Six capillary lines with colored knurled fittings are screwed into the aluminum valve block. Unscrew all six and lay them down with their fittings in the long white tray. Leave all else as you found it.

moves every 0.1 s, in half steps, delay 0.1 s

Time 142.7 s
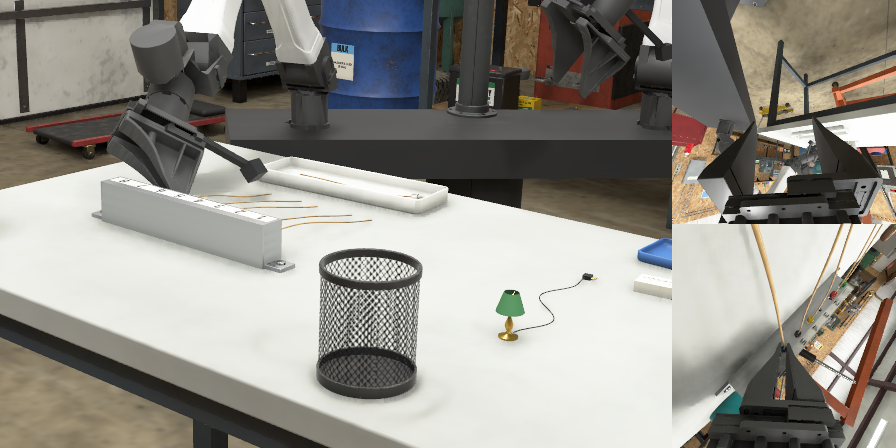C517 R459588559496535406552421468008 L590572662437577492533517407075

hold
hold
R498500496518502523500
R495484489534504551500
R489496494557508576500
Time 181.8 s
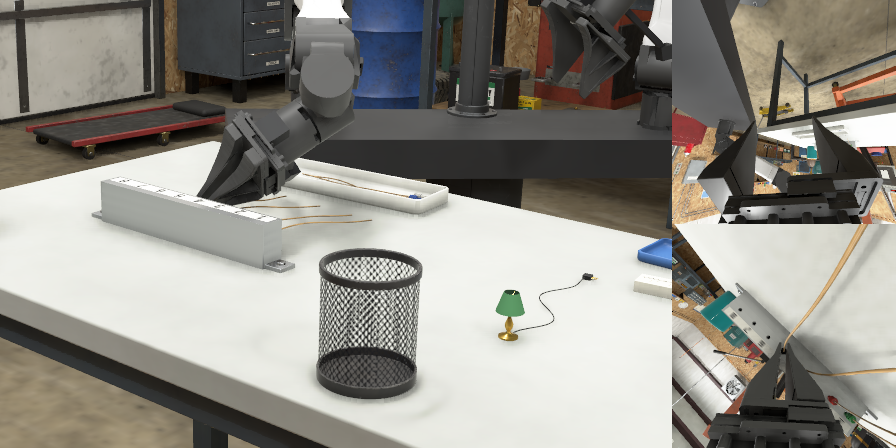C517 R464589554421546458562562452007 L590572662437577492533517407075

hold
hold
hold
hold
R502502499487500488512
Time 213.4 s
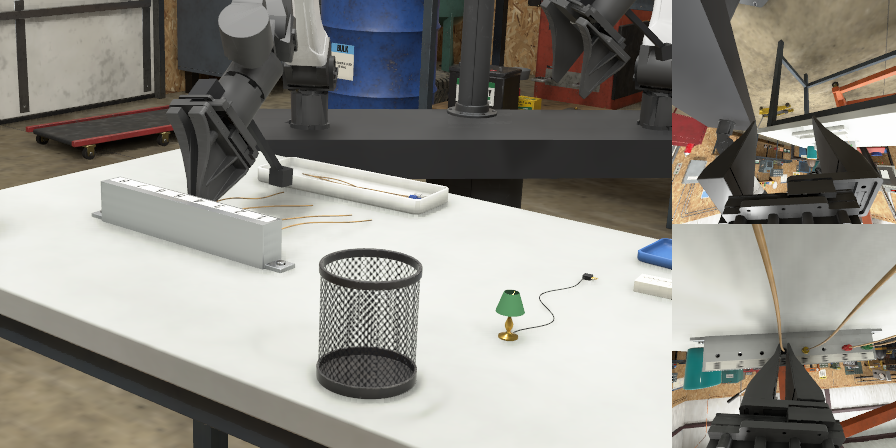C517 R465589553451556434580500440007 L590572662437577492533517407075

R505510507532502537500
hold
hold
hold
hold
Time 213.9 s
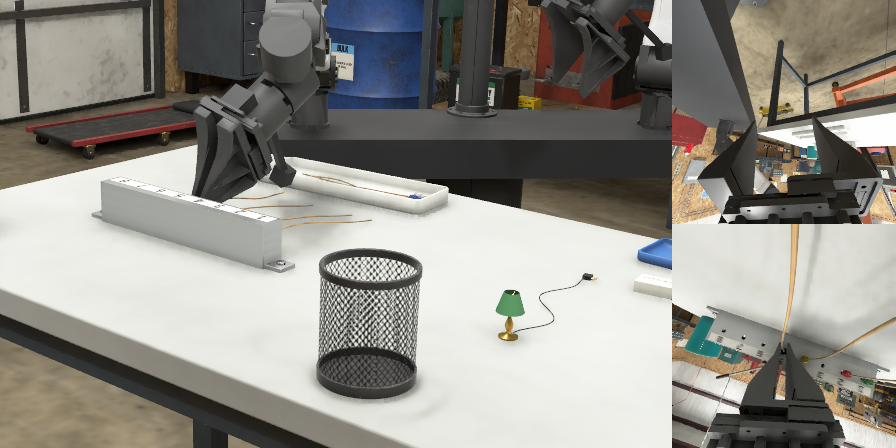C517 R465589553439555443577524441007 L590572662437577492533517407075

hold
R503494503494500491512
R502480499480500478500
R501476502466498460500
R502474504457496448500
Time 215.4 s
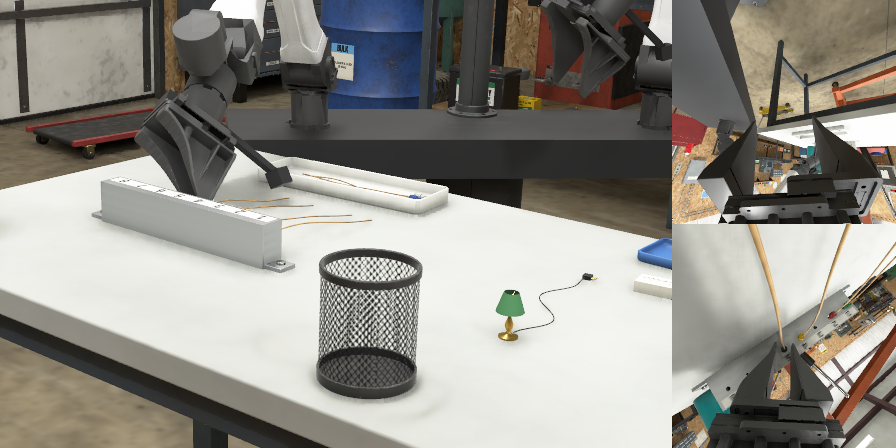C517 R465587553481543412566440456008 L590572662437577492533517407075

R497520497571506590500
R496518500572506592500
R498518501563506580500
R498516501550506564500
R501516502534504540500
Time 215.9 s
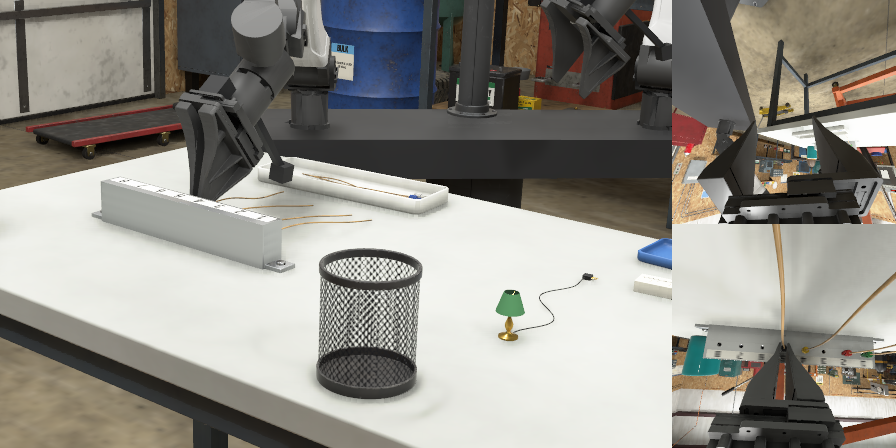C517 R464588553446556438579510440008 L590572662437577492533517407075

R503514501
hold
L500500500
hold
hold
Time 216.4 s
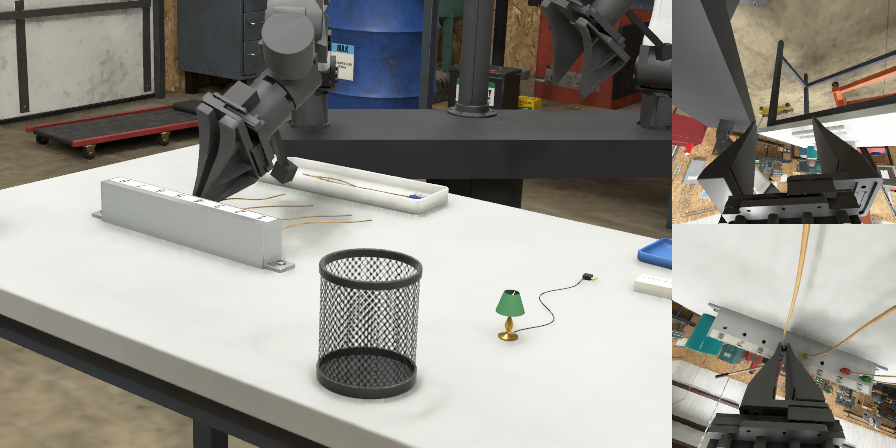C517 R465588553439555443577525441008 L590572662437577492532517407075

hold
hold
hold
hold
hold
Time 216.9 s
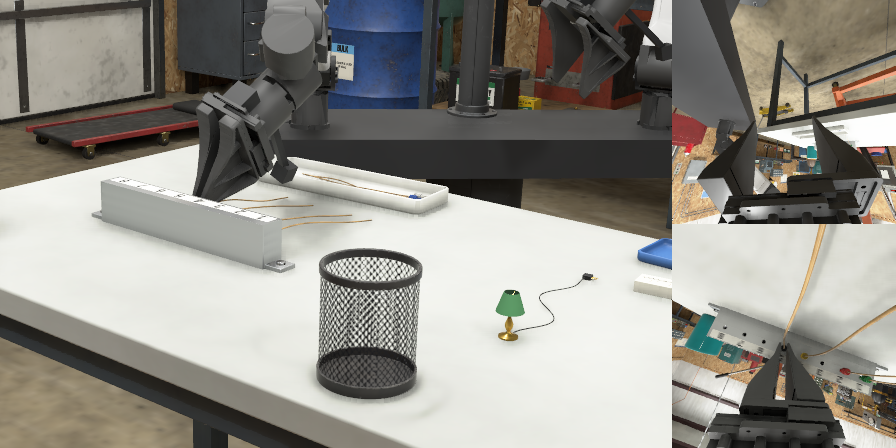C517 R465588553439555443577525441008 L590572662437577492533517407075

hold
R500496500491500489512
R500480500477500475500
R505478502464496459500
R500476506456496449500
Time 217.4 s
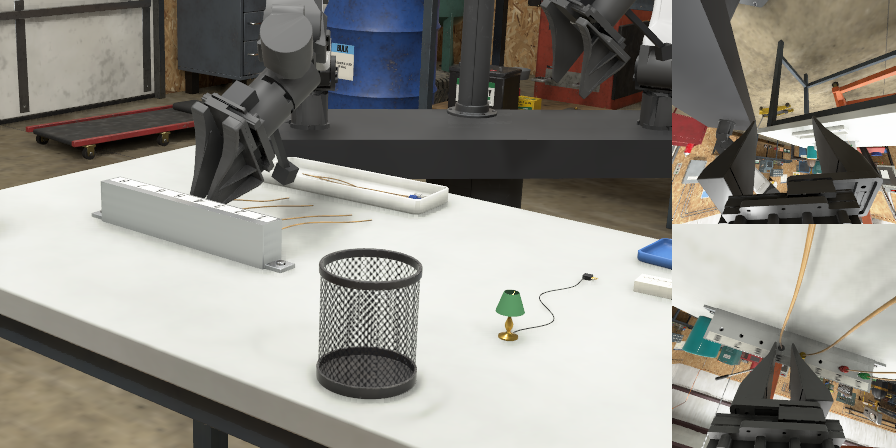C517 R465589553443556440579515440020 L590572662437577492533517407075

R496474502447496439500
R497472497443496433500
R497472497442496431500
R500480500443494433500
R502502504454496439500
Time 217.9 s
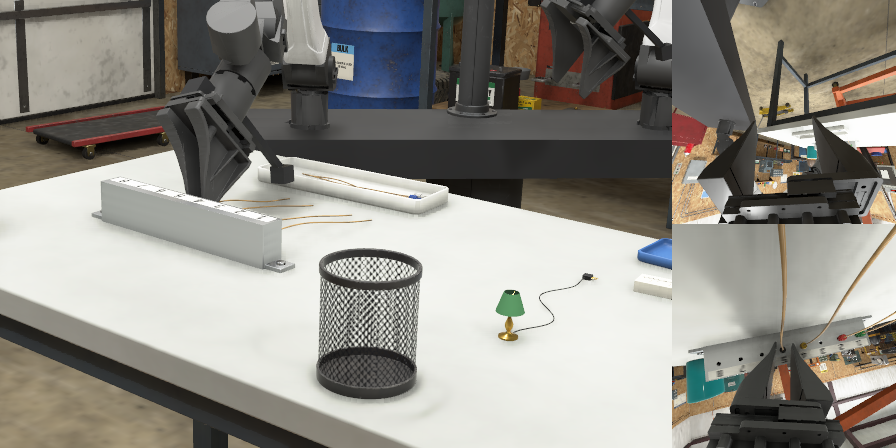C517 R465587553471551419574459447020 L590572662437577492533517407075

R501518508468496453500
R496494500485500484500
R492476490502502516480
R487494490532506547500
R493514492557506572500
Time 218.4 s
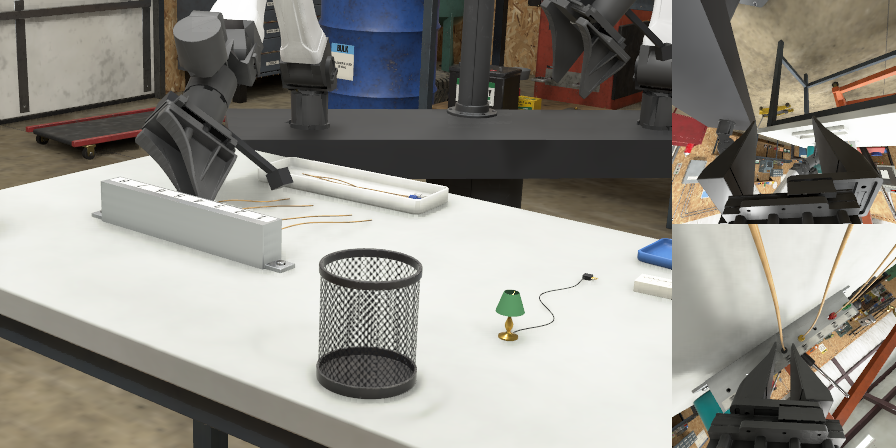C517 R465587553481543412567440456008 L590572662437577492533517407075

R492520497571508590500
R493518499572508594500
R496514500563506582500
R498514501550506564500
R502512499531502539500
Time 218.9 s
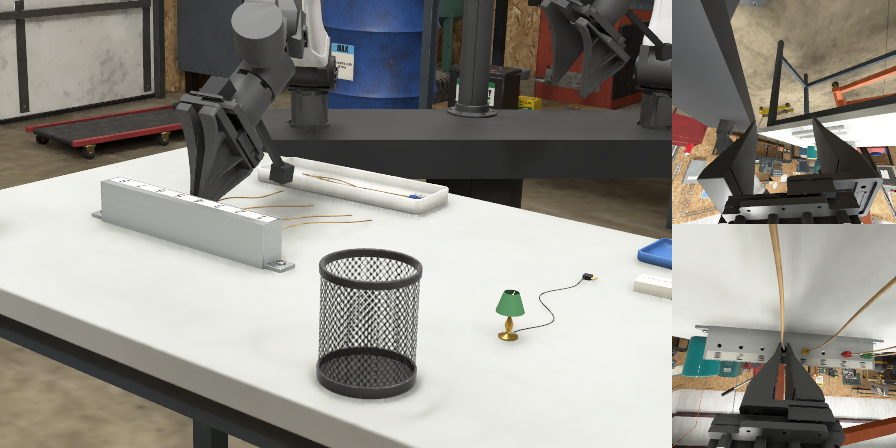C517 R464589554446557438579511440007 L590572662437577492533517407075

R504510498516502519500
hold
hold
hold
hold
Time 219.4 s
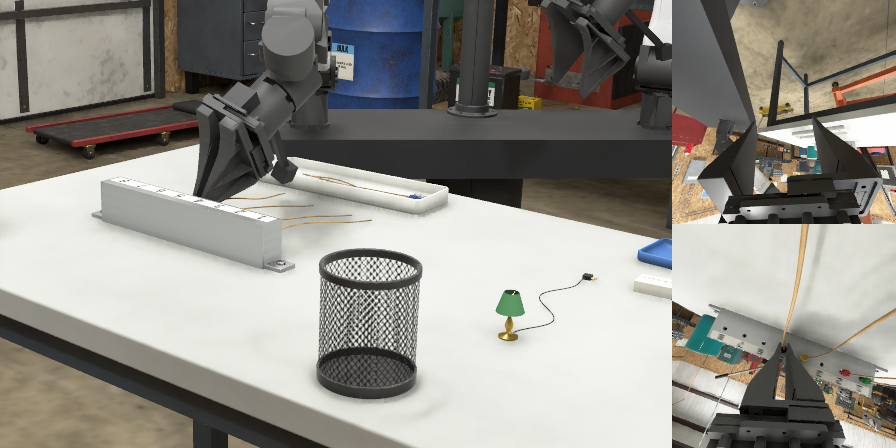C517 R465589554439555444577525441007 L590572662437577492533517407075

hold
hold
hold
hold
hold
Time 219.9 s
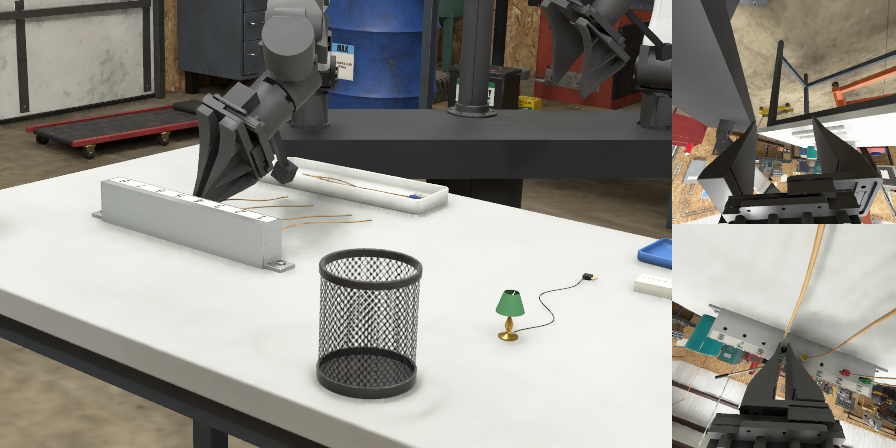C517 R465589554439555444577525441007 L590572662437577492533517407075

hold
R499494498489500489512
R499480498475500476500
R503478501464496459500
R499476507455496447500
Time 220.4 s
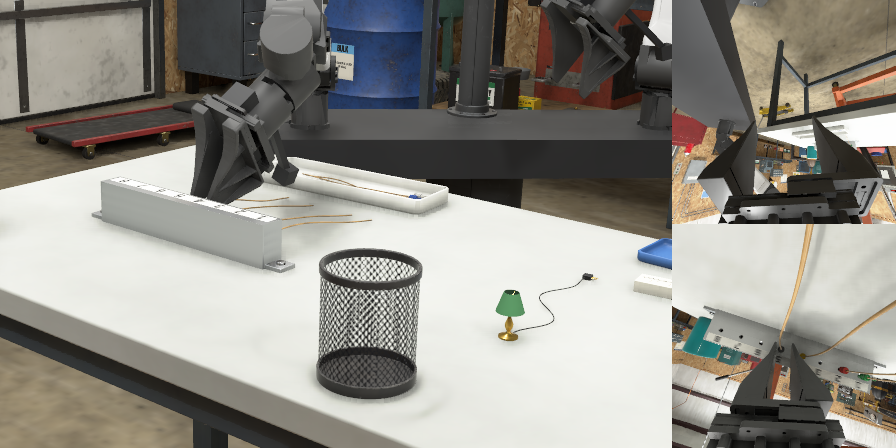C517 R465589553443556440579515440019 L590572662437577492533517407075

R494472502446496436500
R494468500440496432500
R497470497438494428500
R500478500442494431500
R500498504454496441500
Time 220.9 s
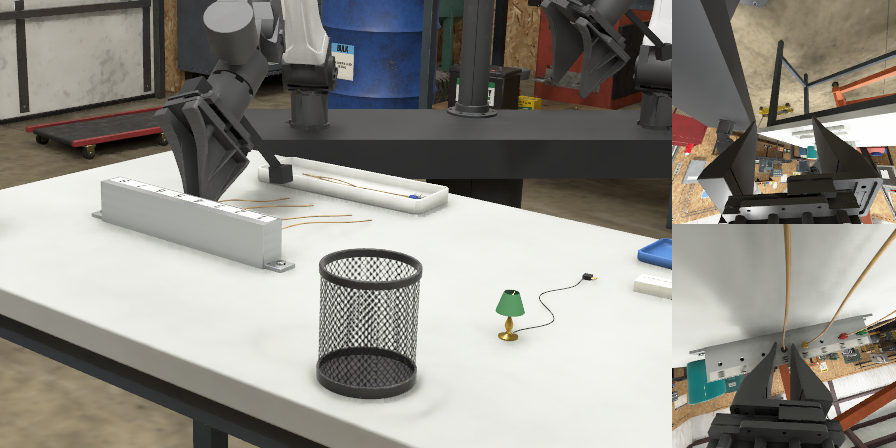C517 R464587554472550418574457448019 L590572662437577492533517407075

R499516509469498454500
R496514506482498473500
R496510502490500487480
hold
hold
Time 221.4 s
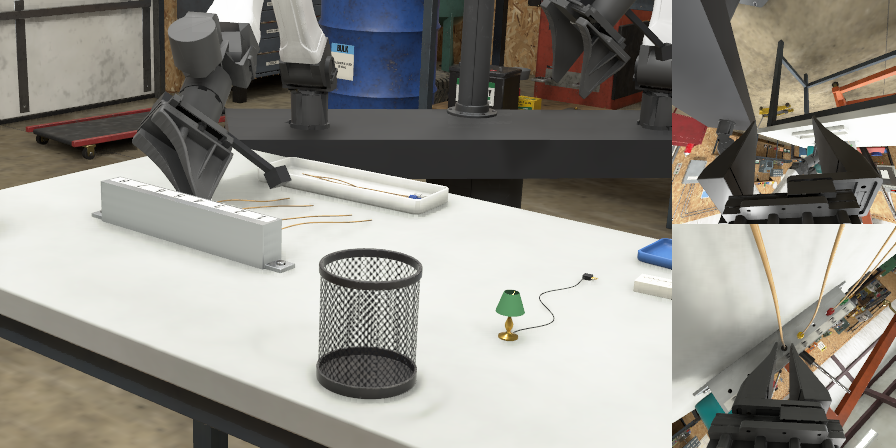C517 R465587554485539409561431460008 L590572662437577492533517407075

hold
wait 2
R497496499515502520500
R495480493528504543500
R492494497550506566500
R496512500562508578500
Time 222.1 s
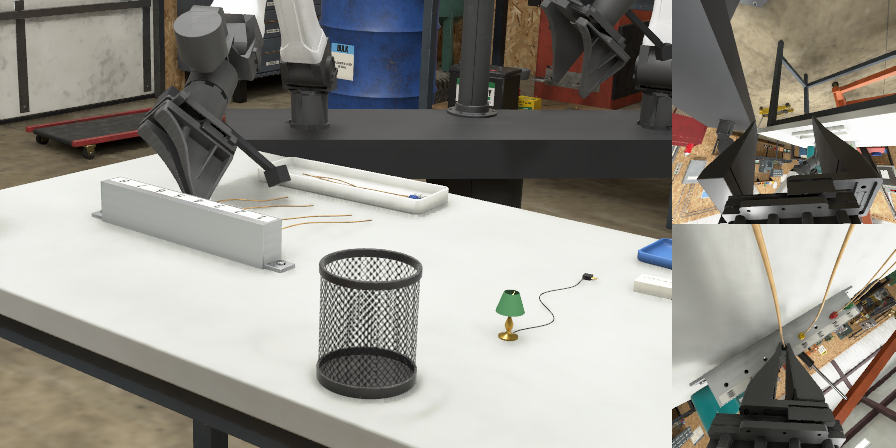C517 R465587554476548415571450451007 L590572662437577492532517407075

R500514504567508585500
R501514508567508585500
R502512510558506574500
R504510509547504558500
R507498506528504536500
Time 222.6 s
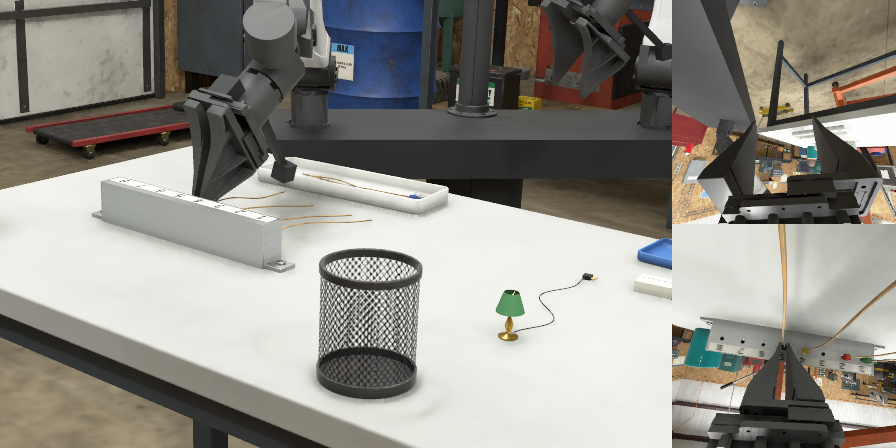C517 R465588554443555440578516440008 L590572662437577492533517407075

R506486504509502518500
R505486502
hold
R498490501499502503500
hold
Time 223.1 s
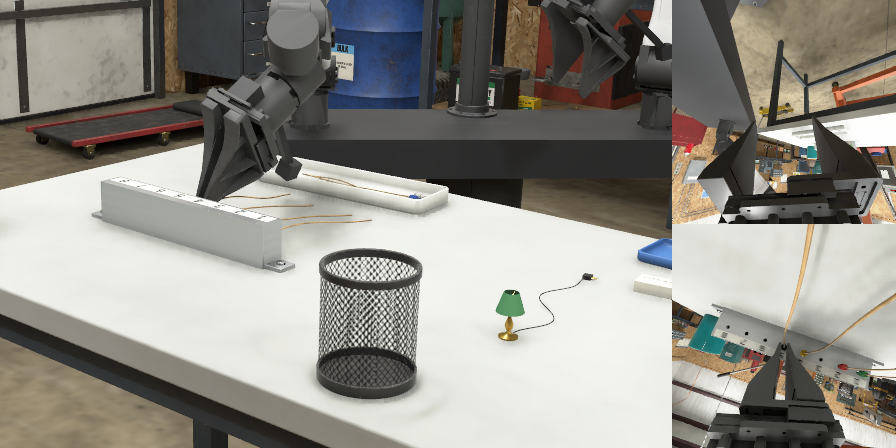C517 R466587555439554443577524440008 L590572662437577492532517407075

hold
hold
hold
hold
hold
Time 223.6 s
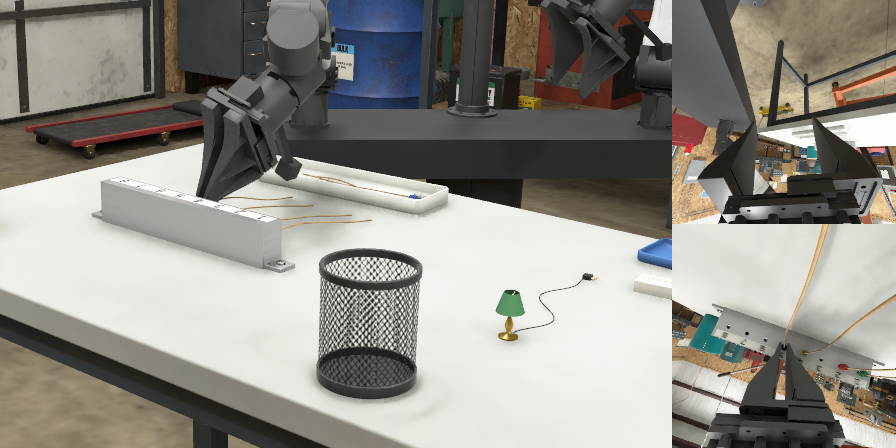C517 R466587555439554443577524440008 L590572662437577492533517407075

hold
hold
hold
hold
R506480500497500499500
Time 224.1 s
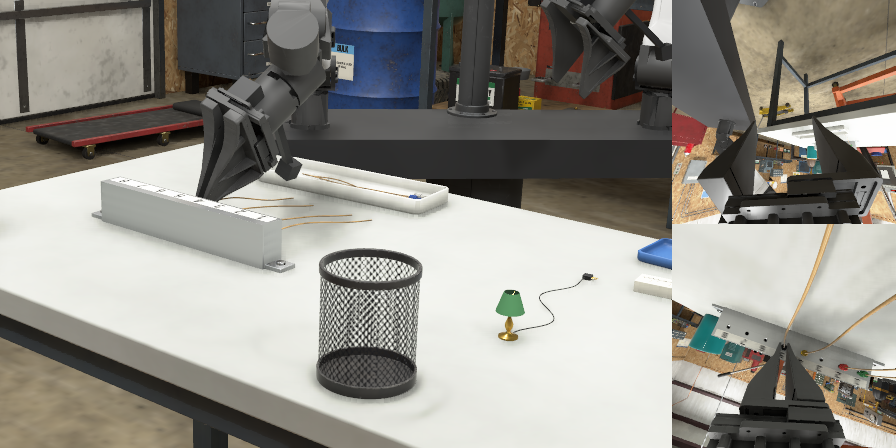C517 R466587555439554443577524440008 L590572662437577492533517407075

R513470499498500494500
R510464503501496493500
R503456503503492490500
R502456506504484490500
R501456508506478487500
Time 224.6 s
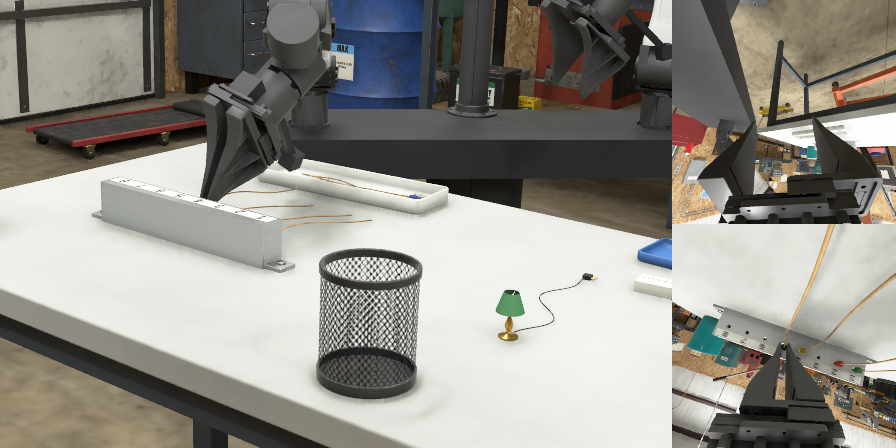C517 R467585556444560443580522445008 L590572662437577492533517407075

R495454509504472488500
R493452509503466486500
R493456516504458488500
R497462520506452489500
R500470526509444490500
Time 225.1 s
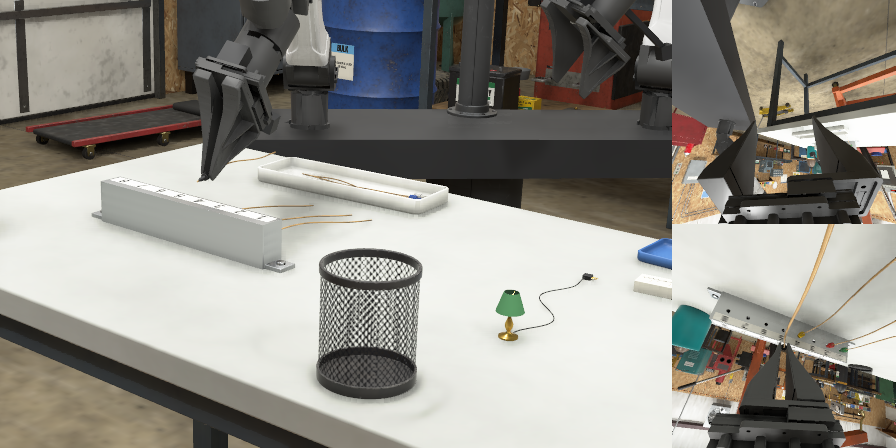C517 R467578558466566433593516468008 L590572662437577492533517407075

R502472525507440491500
R503468524506438493500
R507464523503438497500
R513470527504436500500
R522478532506436500500
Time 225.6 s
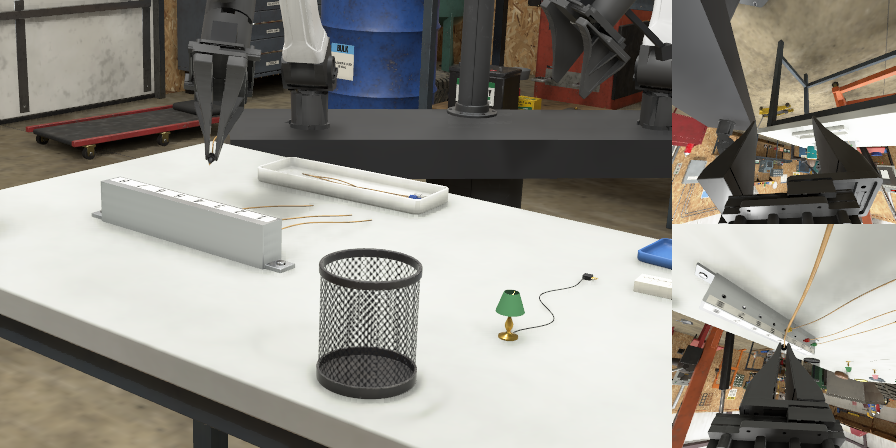C517 R468574562501571430598512513008 L590572662437577492533517407075

R538482536507436501500
R559482539505434502500
R580488548507436501500
R604496555509436501500
R629500558509440501500
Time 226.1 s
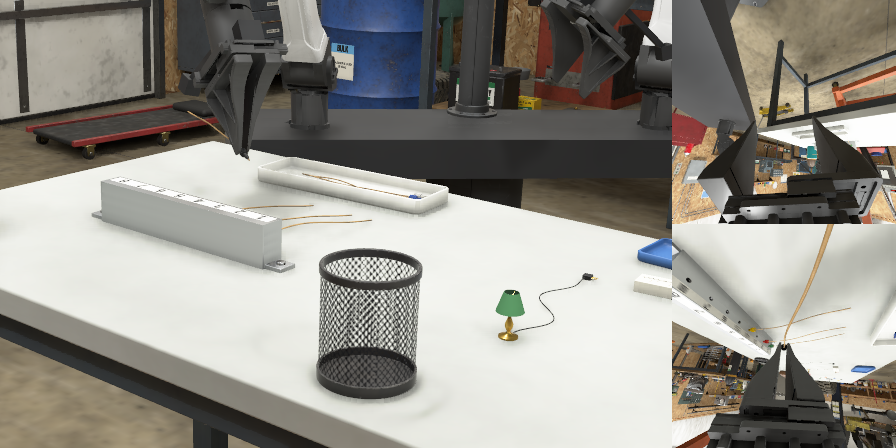C517 R481575571530576443582509556008 L590572662437577492533517407075

R642504557509446501500
R639504550505458502500
R627504541501468502500
R616504542501476502500
R605502540498480501500
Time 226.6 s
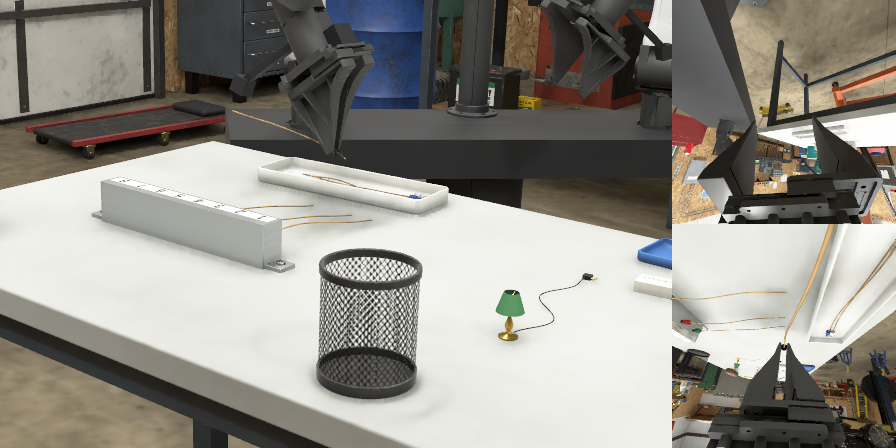C517 R509578581544579458562507578008 L590572662437577492533517407075

R590500537498486501500
R576498534498490501500
R561498529497494499500
R548496524
R538496519
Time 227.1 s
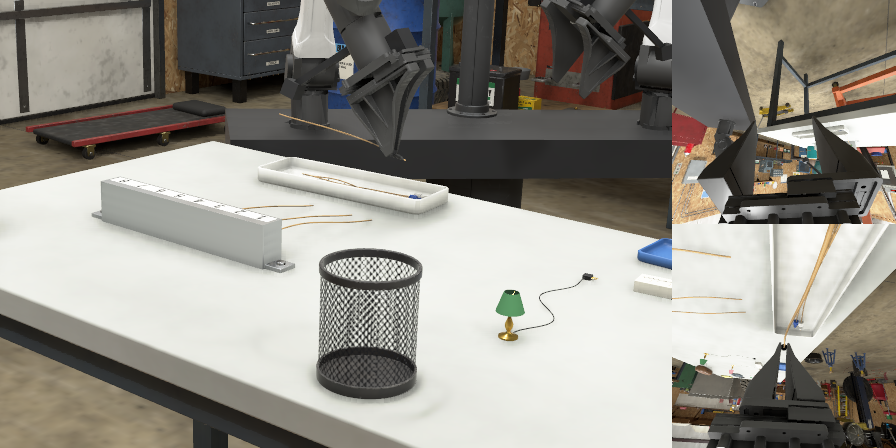C517 R524579588548579462556506583008 L590572662437577492533517407075

R528494515499500498500
hold
R508492503
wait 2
R503496497494502496500
R501500493493504492500
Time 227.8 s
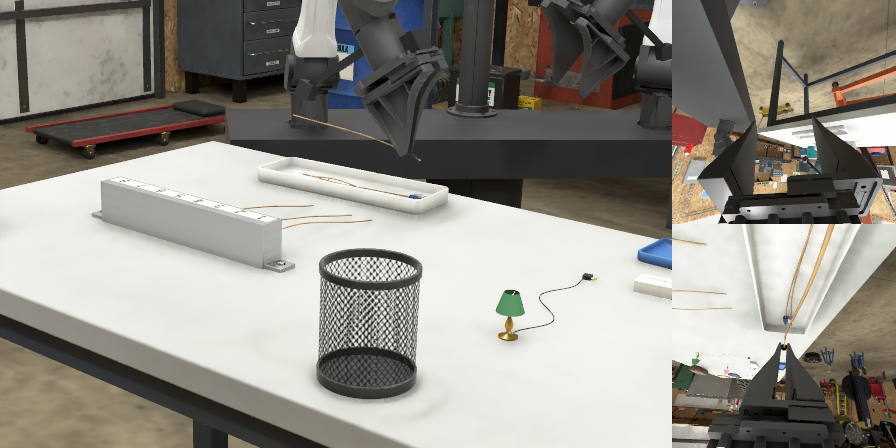C517 R527579589548579462556505583008 L590572662437577492533517407075

R501510487490504487500
R500522485489504483500
R497538486489506483500
R496552491493506483500
R498548494495504487500
